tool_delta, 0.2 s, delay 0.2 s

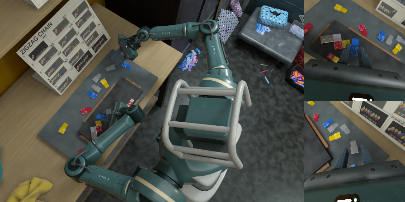R -119 1161 678, -68 66 -33, -44 -1 90, 35. L -152 1148 370, -69 70 15, 21 -1 98, 25. Base. Camera 1229, 5 93 37, 100 -6 0

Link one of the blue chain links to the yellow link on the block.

R500500500 L472502481533500467498 B500500500
